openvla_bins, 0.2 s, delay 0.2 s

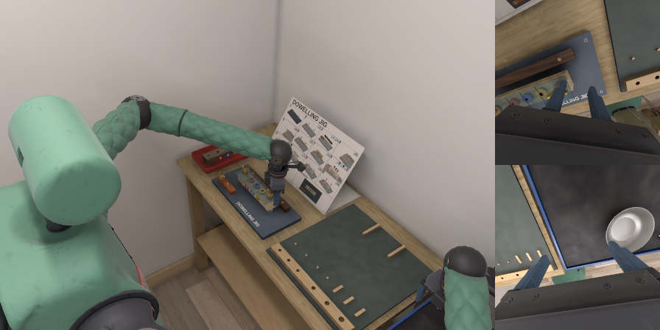R 494 388 1113, -1 77 64, 53 55 -65, 110. L 103 119 1557, -1 76 65, -1 65 -76, 40. Camera 1210, 1 -76 -65

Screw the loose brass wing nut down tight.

127 129 126 128 128 128 255 117 120 137 128 128 128 92
